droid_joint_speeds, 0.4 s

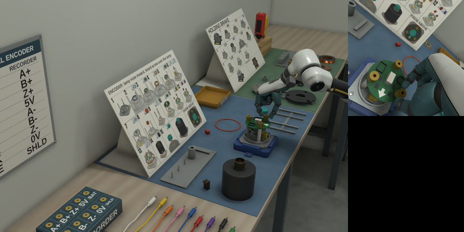R joints 14 10 101 -17 -90 45, 474 -362 115, -1 0 -100, 65 -76 0, 9, tips 16 30 124, 16 63 125, 6 45 63, -10 43 56, -22 42 51. Torso joints 453. Base. Camera 1256 756 797, -33 -82 -46, -93 37 0

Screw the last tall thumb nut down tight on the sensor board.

[-0.26, 0.78, 0.25, 1.71, 0.52, -1.41, 0.90, 0.000, 0.000, 0.000, -0.001, 0.002, 0.000, 0.000, -0.004, 0.019, 0.001, -0.008, 0.016, 0.000, -0.002, 0.011, 0.000, 0.000, 0.000, 0.000]
